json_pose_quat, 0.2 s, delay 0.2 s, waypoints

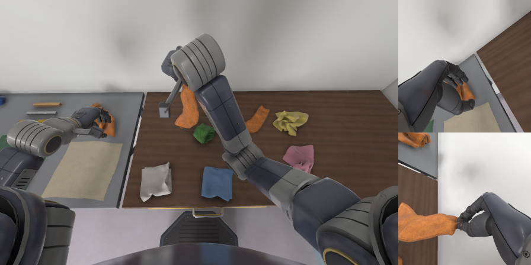R 500 42 1142, 50 -29 -82, 61 79 10, 0, tips 16 41 125, 22 52 126, 8 51 126, -12 47 122, -28 49 109. L 435 342 982, 20 0 -98, -98 -2 -20, 40, tips 15 -19 125, 21 -74 125, 4 -74 125, -12 -75 122, -27 -77 109. Base. Head 0 57. Camera 102 2 1471, 54 0 -84, 0 -100 0
{"right": {"position": [0.500, 0.042, 1.142], "rotation": [0.296, 0.324, 0.897, -0.053], "gripper": 0.000, "thumb": [0.016, 0.041, 0.125], "index": [0.022, 0.052, 0.126], "middle": [0.008, 0.051, 0.126], "ring": [-0.012, 0.047, 0.122], "little": [-0.028, 0.049, 0.109]}, "left": {"position": [0.435, 0.342, 0.982], "rotation": [0.069, -0.710, 0.698, -0.071], "gripper": 0.040, "thumb": [0.015, -0.019, 0.125], "index": [0.021, -0.074, 0.125], "middle": [0.004, -0.074, 0.125], "ring": [-0.012, -0.075, 0.122], "little": [-0.027, -0.077, 0.109]}, "base": [0.000, 0.000, 0.000], "head": [-0.001, 1.001]}

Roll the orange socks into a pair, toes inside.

{"right": {"position": [0.502, 0.030, 1.142], "rotation": [0.295, 0.324, 0.897, -0.053], "thumb": [0.021, 0.082, 0.101], "index": [0.018, 0.027, 0.114], "middle": [0.005, 0.039, 0.119], "ring": [-0.012, 0.046, 0.122]}, "left": {"position": [0.435, 0.341, 0.983], "thumb": [0.015, -0.019, 0.124], "index": [0.021, -0.075, 0.125], "middle": [0.004, -0.075, 0.125], "little": [-0.028, -0.077, 0.109]}, "base": [-0.001, 0.000, 0.000]}
